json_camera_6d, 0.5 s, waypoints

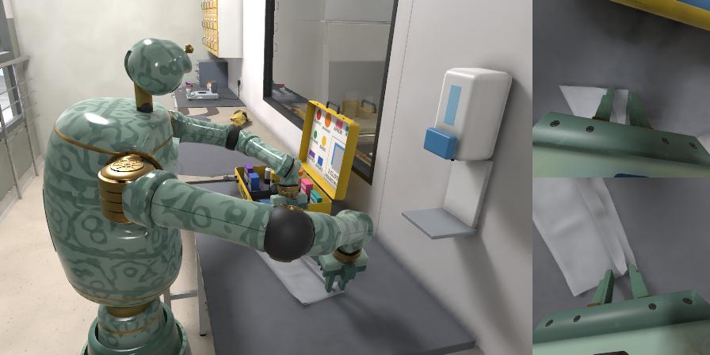R 179 282 1007, -9 80 59, 96 -8 25, 27. L 76 174 1240, 4 99 14, 97 -7 24, 26. Base. Camera 663, 3 -92 -38
{"right": {"position": [0.179, 0.282, 1.007], "rotation": [-0.248, -0.594, 0.765, 0.965, -0.079, 0.251], "gripper": 0.027}, "left": {"position": [0.076, 0.174, 1.240], "rotation": [-0.251, -0.126, 0.960, 0.967, -0.073, 0.243], "gripper": 0.026}, "base": [0.000, 0.000, 0.000]}

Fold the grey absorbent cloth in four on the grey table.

{"right": {"position": [0.182, 0.249, 0.989], "rotation": [-0.249, -0.592, 0.766, 0.965, -0.080, 0.251], "gripper": 0.031}, "left": {"position": [0.072, 0.140, 1.232], "rotation": [-0.249, -0.127, 0.960, 0.967, -0.078, 0.241], "gripper": 0.029}, "base": [0.000, 0.000, 0.000]}
